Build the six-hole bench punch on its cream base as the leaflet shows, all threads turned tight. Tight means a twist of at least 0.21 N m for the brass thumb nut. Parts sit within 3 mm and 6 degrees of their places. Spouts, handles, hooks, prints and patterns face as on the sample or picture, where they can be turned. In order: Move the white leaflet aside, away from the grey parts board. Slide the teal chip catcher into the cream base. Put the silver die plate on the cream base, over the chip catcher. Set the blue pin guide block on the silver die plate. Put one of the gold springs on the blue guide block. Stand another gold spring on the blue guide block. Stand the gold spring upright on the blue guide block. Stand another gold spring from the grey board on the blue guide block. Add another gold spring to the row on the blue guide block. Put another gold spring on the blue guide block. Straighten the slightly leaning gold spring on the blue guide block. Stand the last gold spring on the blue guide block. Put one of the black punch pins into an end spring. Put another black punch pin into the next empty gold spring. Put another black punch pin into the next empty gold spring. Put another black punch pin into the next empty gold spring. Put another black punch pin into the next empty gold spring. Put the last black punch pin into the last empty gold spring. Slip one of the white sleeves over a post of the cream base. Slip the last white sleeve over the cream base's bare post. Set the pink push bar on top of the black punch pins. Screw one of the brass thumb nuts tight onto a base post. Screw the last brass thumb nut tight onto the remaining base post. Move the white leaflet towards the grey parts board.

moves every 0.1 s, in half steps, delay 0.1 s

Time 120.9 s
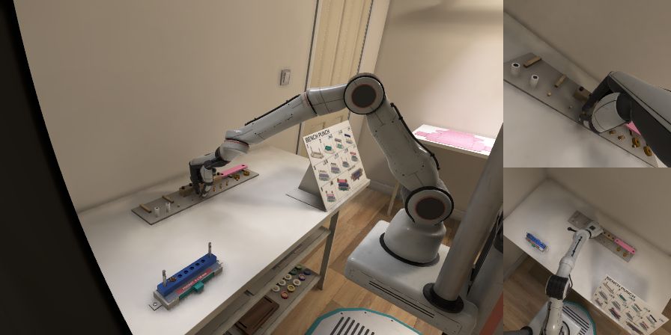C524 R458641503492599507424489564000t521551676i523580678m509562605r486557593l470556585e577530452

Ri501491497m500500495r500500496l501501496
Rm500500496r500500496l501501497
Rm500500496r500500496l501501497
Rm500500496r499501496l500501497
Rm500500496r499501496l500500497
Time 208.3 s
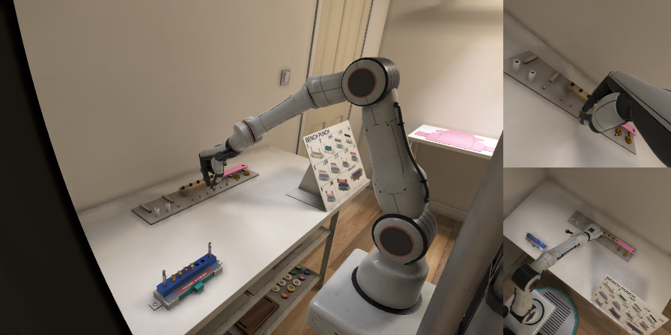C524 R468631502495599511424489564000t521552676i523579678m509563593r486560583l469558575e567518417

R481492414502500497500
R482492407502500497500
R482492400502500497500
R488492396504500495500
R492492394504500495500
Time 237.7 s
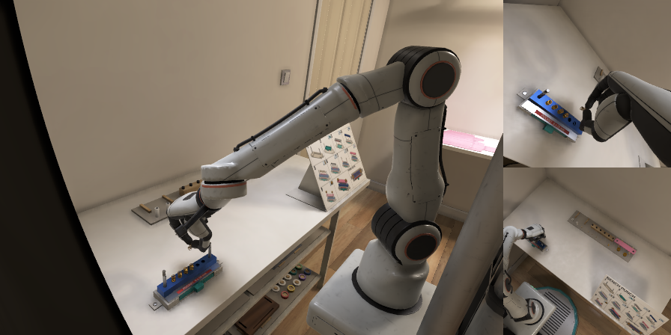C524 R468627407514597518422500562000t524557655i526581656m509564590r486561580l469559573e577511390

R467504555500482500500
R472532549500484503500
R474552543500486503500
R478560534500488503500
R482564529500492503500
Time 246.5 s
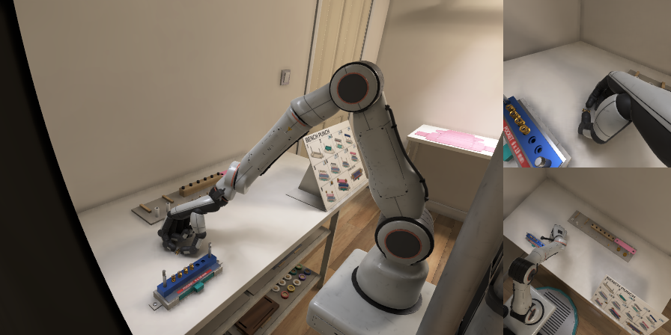C524 R454650423486588455405500530002t525550655i525584656m509562605r486558593l469556584e558521413

Rt500503500i501496500
Rt499504500i500496500
Rt500504500i500496500
Rt500499500i499500500
Rt500501499i500498499m500500499r500500499l501500499
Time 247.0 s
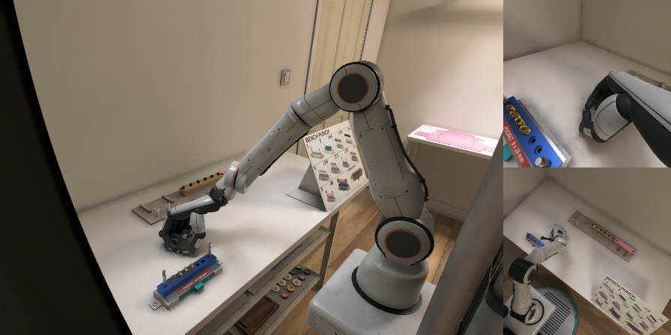C524 R454650423486588455405500530000t524554655i526579657m509562605r486558593l469556584e558521413

Rt501502498i501497498m500500495r500500496l501501496
hold
Rt500504499i500497499m500500495r500500496l501501496
Rt500503499i500497499m500500496r500500496l501501497
Rt500502499i500498499m500500496r500500496l500501497
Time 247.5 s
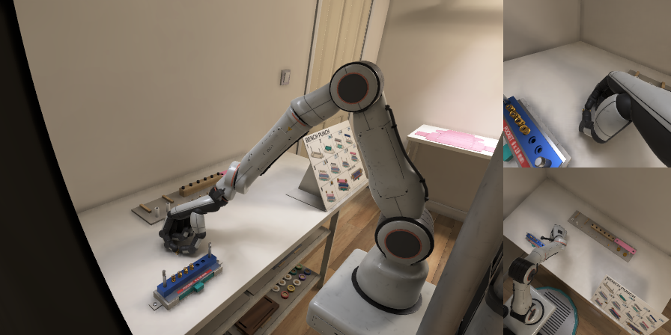C524 R454650423486588455405500530000t525554654i526578656m509562599r486558589l470557580e558521413

Rm500501497r500501497
Rl500500499
R501496498
R501494498
R503492500
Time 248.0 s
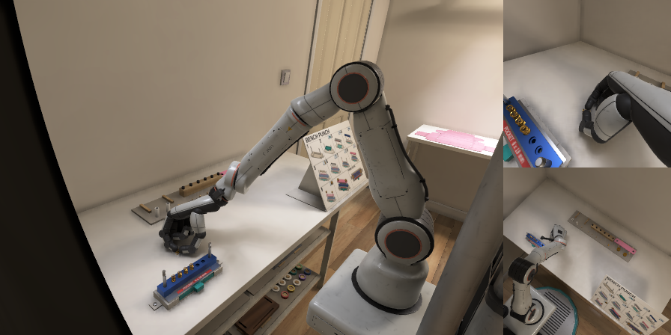C524 R453650423486588455405500530000t525554654i526578656m509563596r486558585l469558577e558520413

R503492500501500496500
R501492498503502490500
R498492499510504485500
R500492497514504483500
R500492497516504482500i500498499
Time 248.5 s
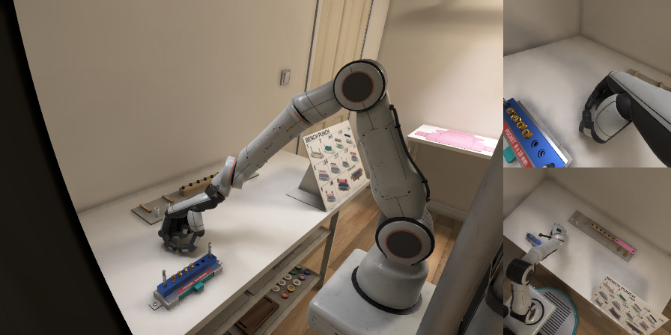C524 R454649423493591459405507532000t525554654i526578656m509563596r486558585l469558577e559519411

R500494497520504485500t500503499i500497499m500500498r499501498l500500499
R500494497520502485500t500504499m500500497r499501497l500501498
R500494497518502486500m500500496r499501497l500501497
R500494500519504489500i501496498m500501496r500501497l501501497
R502496497519502489500t501504498r500501497
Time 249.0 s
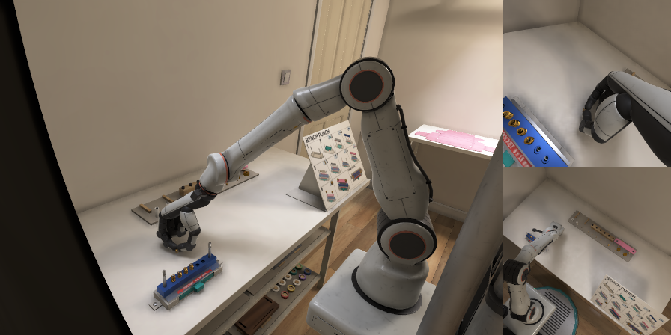C524 R454648423505597475408514537000t524554655i526578657m510563592r485559582l469559575e559518406

R501496496520502488500m500501498r500502498l500501498
R500496497520502488500
R500496497521502489500
R502496497526504487500
R501496496528504487500
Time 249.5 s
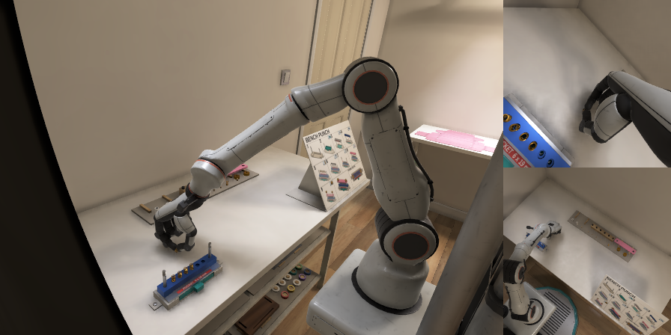C524 R454648423513599491410516541000t525554655i526578656m510564590r486561580l469560572e558518401

R500496497531504486500
R500498497534504486500
R498498496535504484500
R499498494535504484500
R501498496535506484500
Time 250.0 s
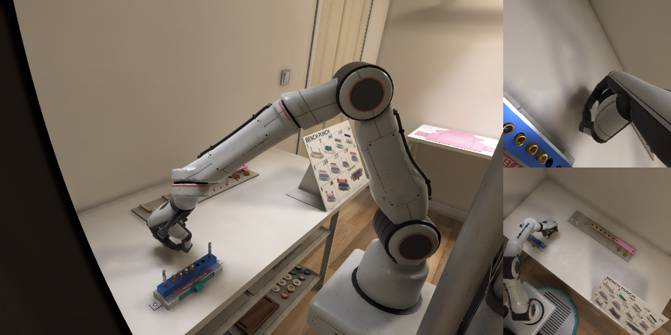C524 R453647424527594520414513550000t525554655i526578656m510564589r486561580l468560572e553520395

R501500496534506486500
R501502496534506486500
R501502496535506484500
R501502496534506483500
R501504496534506483500
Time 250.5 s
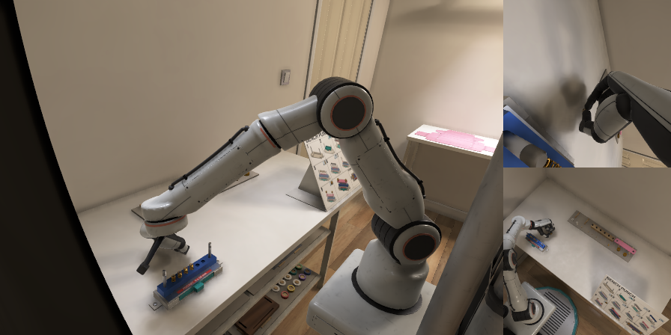C524 R453646424539580546419506558000t525554655i526578656m510564589r486561580l468560572e542527388

R502504494532508485500
R504504495530508485500
R502506497524506486500
R503506500519506489500
R504502498511504493500
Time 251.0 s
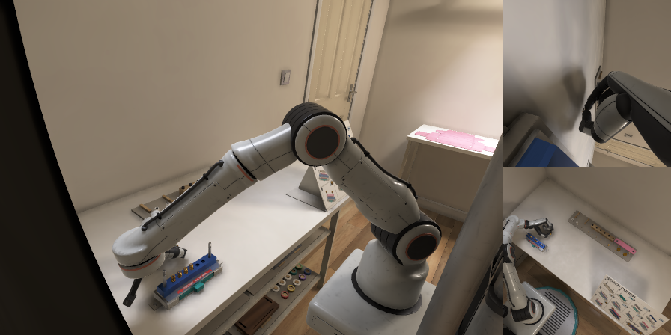C524 R453646424550562560423500564000t525554655i526578656m510564589r486561580l468560572e530539381

hold
R504500501
Rt500502499i500498499m500499502r500499501l501499502
Rm500499504r500499503l501498503
Rm500499505r500498504l501498504
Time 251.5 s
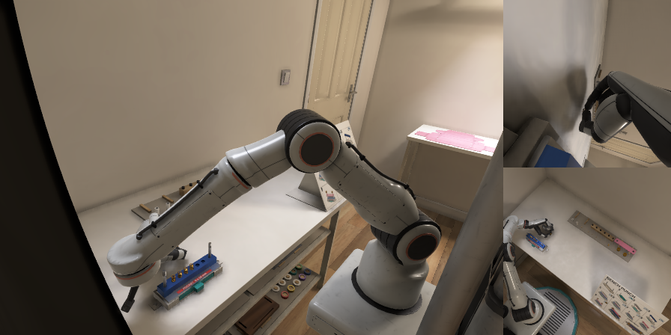C524 R453646424553557562424499565000t525554655i526578656m510563590r486560581l469559573e528542380

Rm500499504r500499503
hold
hold
R503498500501500498500m499500502r500500501l501500501
R503500500
R500502500502498497500
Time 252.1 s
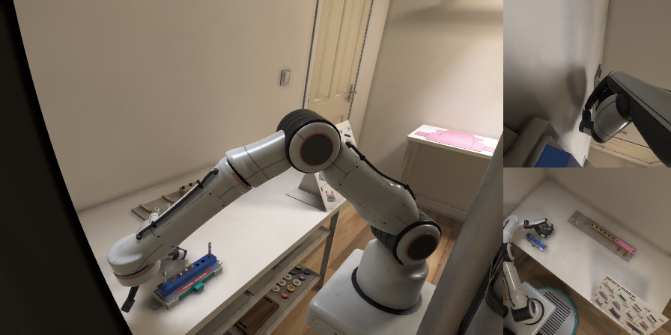C524 R454646424553557563424500565000t524554655i526578656m509562595r486559585l469557577e527542380

R500502500504498495500
R503502500
R503504500504500498500
R503504500
R501504498
